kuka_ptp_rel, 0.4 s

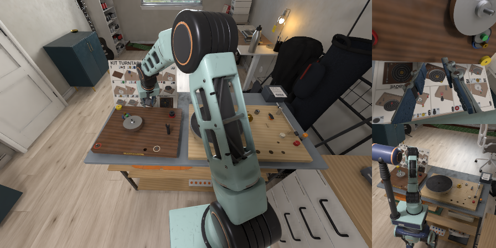R joints -12 36 14 90 -14 29 17, 646 252 126, 40 18 -90, -27 96 8, 38. Torso joints 356. Base. Camera -2 125 641, 66 -9 -74, -14 -99 0

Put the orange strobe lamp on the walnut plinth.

PTP_REL {A1 10.60, A2 -8.11, A3 -0.13, A4 12.59, A5 5.23, A6 -1.43, A7 -2.41}
